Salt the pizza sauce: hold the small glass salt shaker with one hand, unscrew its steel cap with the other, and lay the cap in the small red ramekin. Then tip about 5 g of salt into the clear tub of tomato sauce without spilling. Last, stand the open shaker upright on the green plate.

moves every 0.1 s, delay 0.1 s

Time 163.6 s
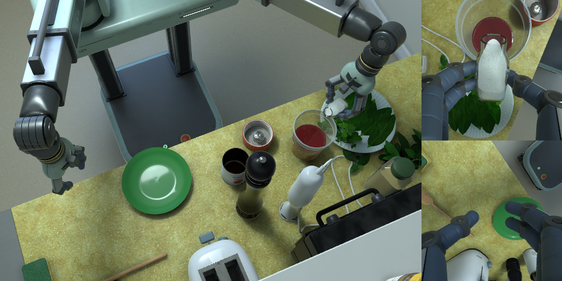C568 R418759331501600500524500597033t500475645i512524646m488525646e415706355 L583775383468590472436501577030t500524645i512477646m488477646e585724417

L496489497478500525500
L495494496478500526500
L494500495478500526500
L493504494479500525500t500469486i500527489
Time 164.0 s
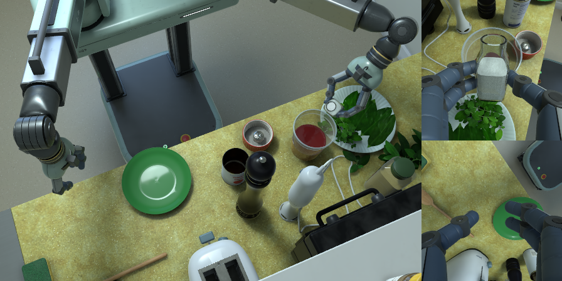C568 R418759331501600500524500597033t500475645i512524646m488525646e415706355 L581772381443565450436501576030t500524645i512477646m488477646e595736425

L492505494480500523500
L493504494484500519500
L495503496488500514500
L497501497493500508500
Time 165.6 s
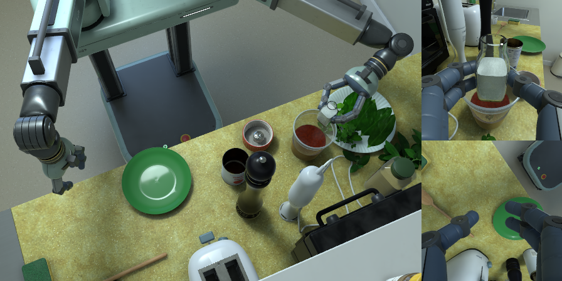C568 R418759331500600500524500597033t500475645i512524646m488525646e415706355 L577773378427528437435502576030t500524645i512477646m488477646e600754429

hold
hold
hold
hold
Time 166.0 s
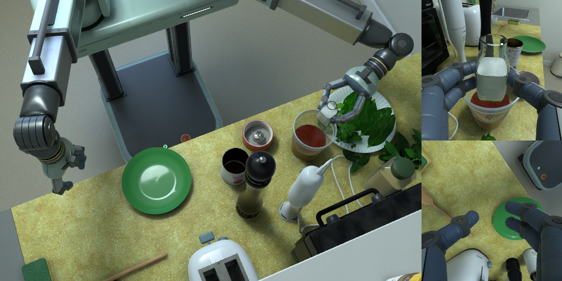C568 R418759331500600500524500597033t500475645i512524646m488525646e415706355 L577773378427528437435502576030t500524645i512477646m488477646e600754429

L494499498
L486499496
L471499493
L459499489
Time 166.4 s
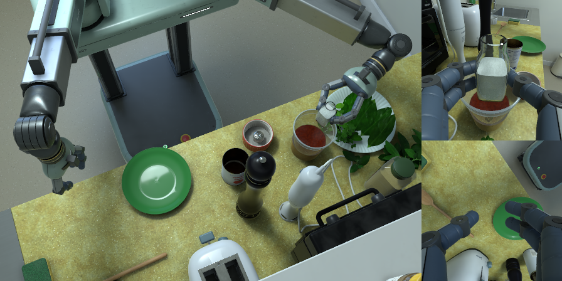C568 R418759331500600500524500597033t500475645i512524646m488525646e415706355 L574773377427528437435502576030t500524645i512477646m488477646e595754428

L446499486
L438499484
L435500483
L434501482499499500500
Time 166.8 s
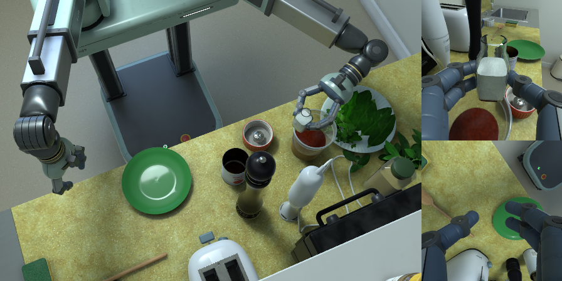C568 R418759331500600500524500597033t500475645i512524646m488525646e415706355 L554774372427529437435502576030t500524645i512477646m488477646e576754424

L434503482
L434504483
L435507483
L435509483
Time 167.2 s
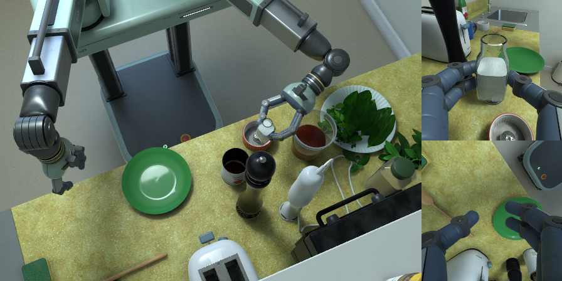C568 R418759331500600500524500597033t500475645i512524646m488525646e415706355 L533775366428528437434502575030t500524645i512477646m488477646e559754422

L435511482
L436513482500499500500
L436515483
L437518483
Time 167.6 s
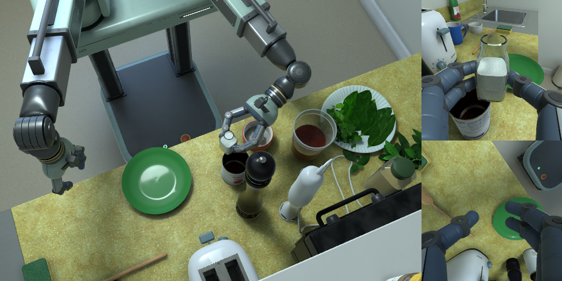C568 R418759331500600500524500597033t500475645i512524646m488525646e415706355 L506780358428528436434502575030t500524645i512477646m488477646e534759417

L437520483500499500500
L438522483
L439524484500499501500
L441527484
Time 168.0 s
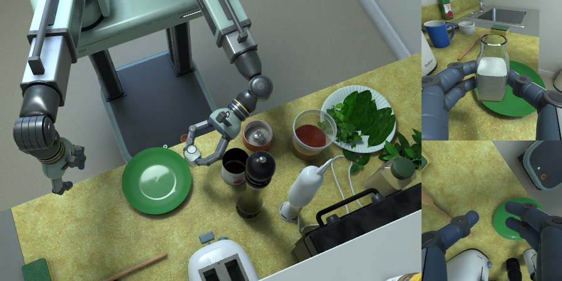C568 R418759331500600499524500597033t500475645i512524646m488525646e415706355 L486787353429528436433502574030t500524645i512477646m488477646e519763414

L447530486500499500500
L455532488
L469533491
L483531495
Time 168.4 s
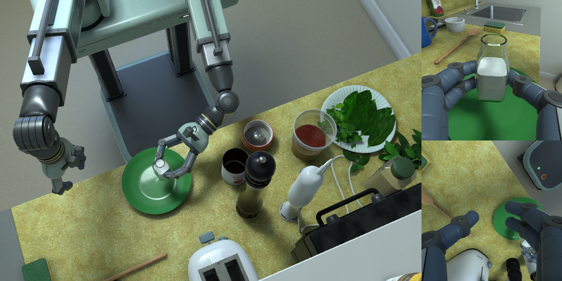C568 R418759331501600500524500597033t500475645i512524646m488525646e415706355 L466797347429528435432502574030t500524645i512477646m488477646e504772410

L493524498
L498516500
L500508500
hold
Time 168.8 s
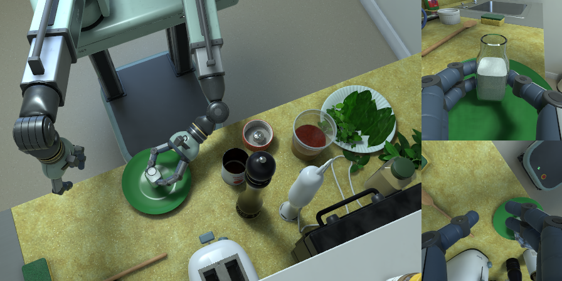C568 R418759331501600500524500597033t500475645i512524646m488525646e415706355 L461808346430528435432502574030t500524645i512477646m488477646e500781408

hold
hold
hold
hold
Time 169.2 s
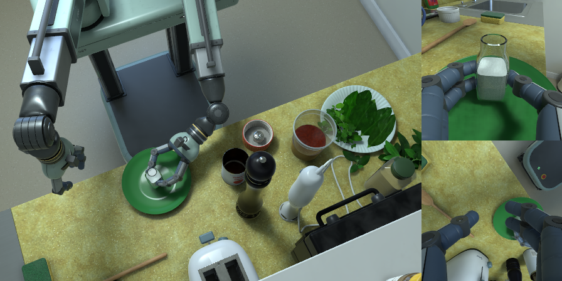C568 R418759331501600500524500597033t500475645i512524646m488525646e415706355 L461808346430528435432502574030t500524645i512477646m488477646e500781408

hold
L501499501
hold
hold
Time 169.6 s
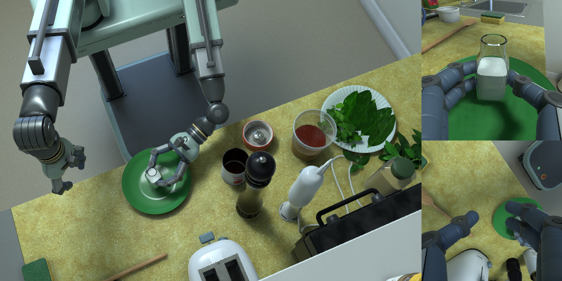C568 R418759331501600500524500597033t500475645i512524646m488525646e415706355 L461808346430528435432502574030t500524645i512477646m488477646e500781408

hold
hold
L500500500
L500502500
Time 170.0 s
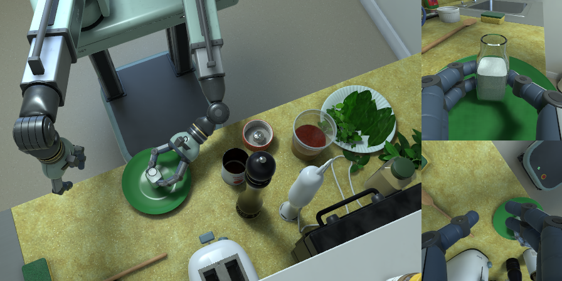C568 R418759331501600500524500597033t500475645i512524646m488525646e415706355 L461808346430528435432502574030t500524645i512477646m488477646e500781408

L500504500
L501505500
L501505500
L501504500
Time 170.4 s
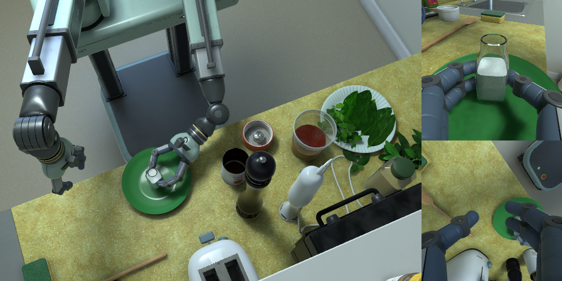C568 R418759331501600500524500597033t500475645i512524646m488525646e415706355 L461810346430528435432502574030t500524645i512477646m488477646e500782408

L500504501
L500504501m500528488
L500499500
hold
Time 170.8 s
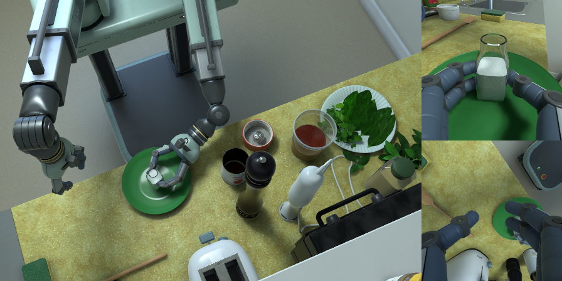C568 R418759331501600499524500597033t500475645i512524646m488525646e415706355 L462811346429527435432502574030t500524645i512477646m488477646e500783408

hold
hold
hold
hold
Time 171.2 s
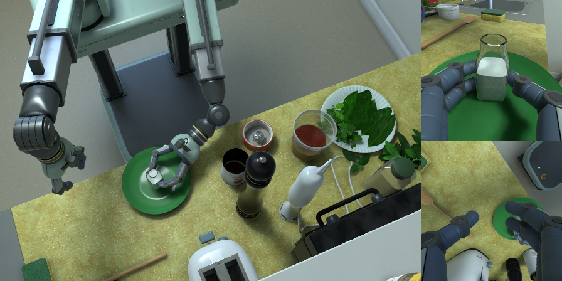C568 R418759331501600500524500597033t500475645i512524646m488525646e415706355 L462811346429528435432502574030t500524645i512477646m488477646e500783408

Lt500473490i500523491m500524491
L500499501t500488497i500510497m500510497
Lt500501500i500499500m500499500
Lt500502500i500497500m500497500
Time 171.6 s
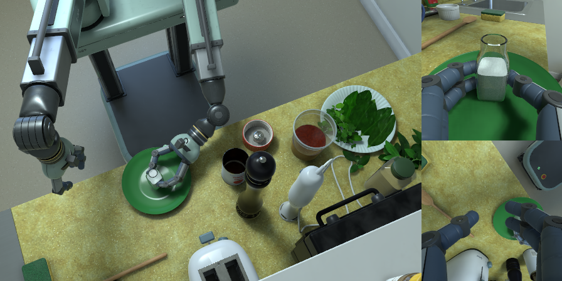C568 R418759331501600500524500597033t500475645i512524646m488525646e415706355 L462810346430528435432502574031t500525645i512477646m488477646e500783408

Lt500504499i500495500m500495500
Lt500507500i500492500m500491500
Lt500507500m500493500
Lt500504500
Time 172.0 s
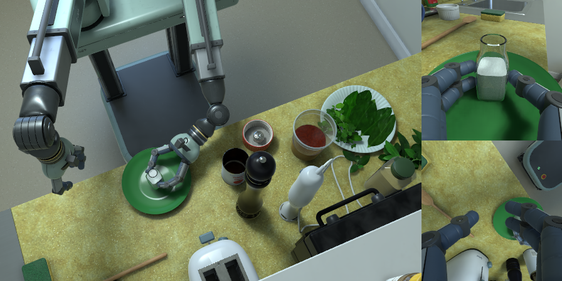C568 R418759331501600500524500597033t500475645i512524646m488525646e415706355 L461810346429528435432502574044t500531645i512470646m488470647e500783408

Lt500503500i500496500m500497500
L503498503t500507500i500493500m500493500
L508496507i500493500
L516491513
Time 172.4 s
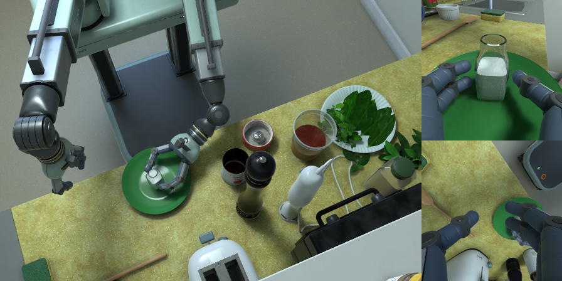C568 R418759331501600500524500597033t500475645i512524646m488525646e415706355 L462810346430528435432502574056t500537645i512464646m488464647e501782409

L523486518
L525477519
L525468515m500499500
L521461509
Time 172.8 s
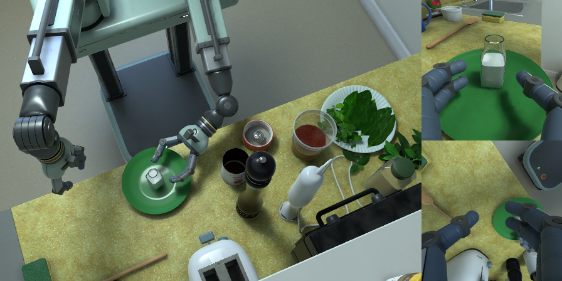C568 R418759331501600500524500597033t500475645i512524646m488525646e415706355 L469806352430528435432502574062t500540645i512461646m488461647e506779414

L518459504
L513463501
L511468499
L507476499
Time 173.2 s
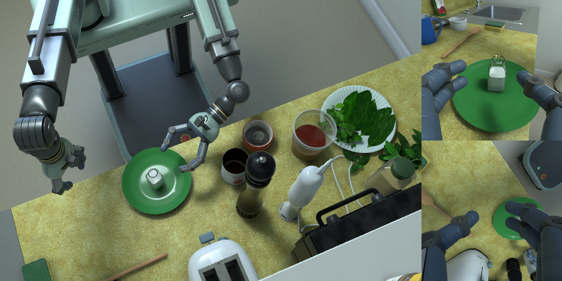C568 R418759331501600500524500597033t500475645i512524646m488525646e415706355 L476792354430528435432502574063t500540645i512460646m488461646e511767416

L505484499
L503491500
hold
hold
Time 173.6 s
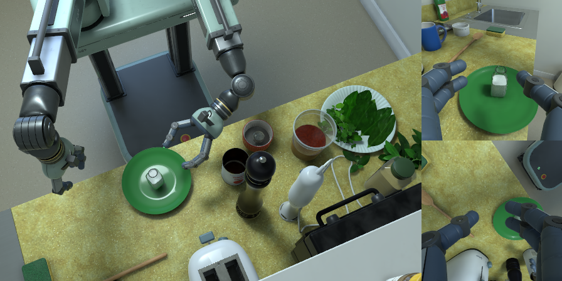C568 R418759331501600500524500597033t500475645i512524646m488525646e415706355 L478785354430528435432502574063t500540645i512460646m488461646e512762416

hold
hold
hold
hold
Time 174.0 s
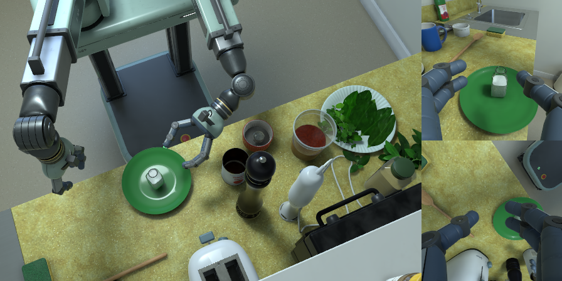C568 R418759331501600500524500597033t500475645i512524646m488525646e415706355 L478785354430528435432502574063t500540645i512460646m488461646e512762416

hold
hold
hold
hold
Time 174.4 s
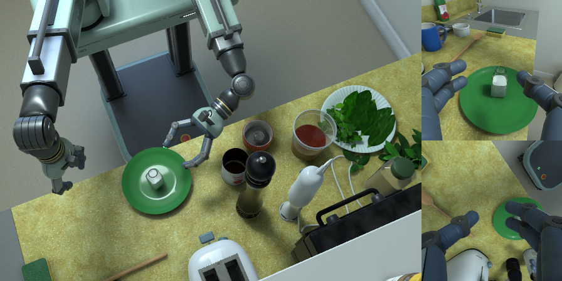C568 R418759331501600500524500597033t500475645i512524646m488525646e415706355 L478785354430528435432502574063t500540645i512460646m488461646e512762416

hold
hold
hold
hold
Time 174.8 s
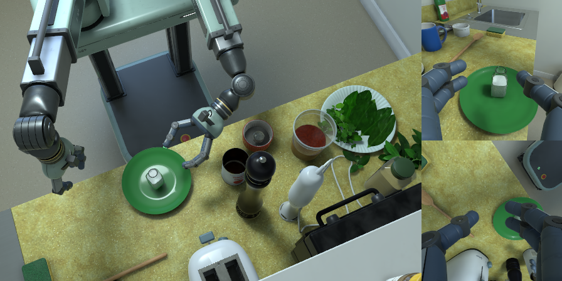C568 R418759331501600500524500597033t500475645i512524646m488525646e415706355 L478785354429528435432502574063t500540645i512460646m488461646e512762416

hold
hold
hold
hold
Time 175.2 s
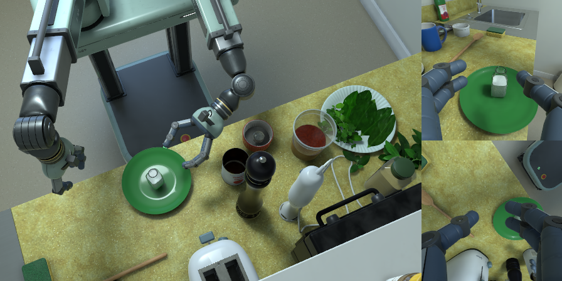C568 R418759331501600500524500597033t500475645i512524646m488525646e415706355 L478785354430528435432502574063t500540645i512460646m488461646e512762416

done
